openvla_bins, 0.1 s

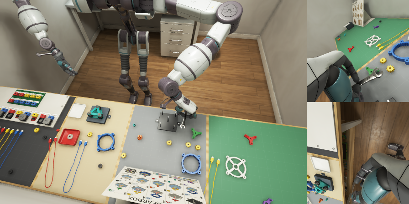R -588 -221 1162, 80 53 -30, 1 49 87, 22, tips 21 37 154, 30 79 154, 6 79 154. L 191 84 947, 6 53 85, -95 -23 22, 0, tips 25 -43 134, 28 -70 136, 9 -55 79. Base. Camera 984, -4 -52 -85

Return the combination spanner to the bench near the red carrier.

128 128 128 128 128 128 49 128 128 128 128 128 128 128 128 128 146 133 124 128 127 126 0 128 128 128 128 128 128 128 128 128 128 128 128
